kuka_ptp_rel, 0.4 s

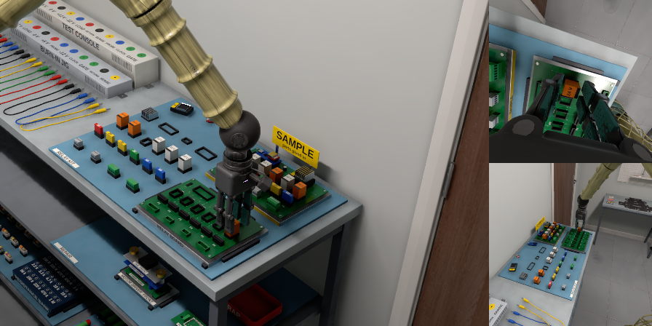R joints 131 22 -30 94 15 -36 46, 655 -661 76, -1 0 -100, -100 6 1, 35. Torso joints 701. Base. Camera -365 -1565 1147, 63 54 -56, 68 -73 6

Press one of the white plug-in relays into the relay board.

PTP_REL {A1 0.75, A2 -4.51, A3 1.73, A4 2.03, A5 1.46, A6 -0.37, A7 2.92}
GRIP(48.0)
